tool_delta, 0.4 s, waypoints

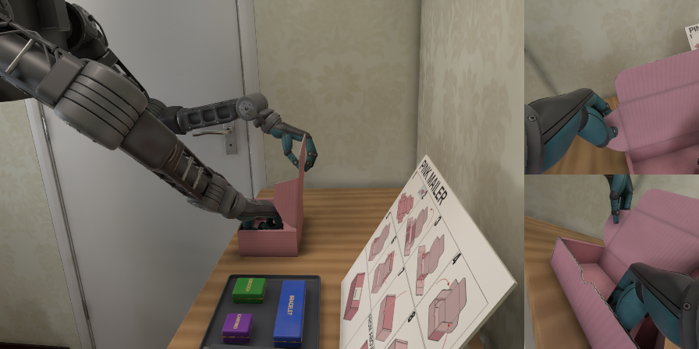R -16 449 960, 20 96 18, 89 -25 39, 0, tips 21 44 80, 17 47 124, 6 44 75, -10 40 66. L 85 315 1100, 11 93 -35, -99 13 4, 0, tips 17 -44 121, 23 -56 124, 4 -56 124, -13 -56 122. Base. Camera 1283, -2 28 96, 100 7 0

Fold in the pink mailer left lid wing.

R499495511501499500500t501501501i497515504m500500500r500500500 L499504501509493468500t502475486i496520490m500507497r501505498 B500500500
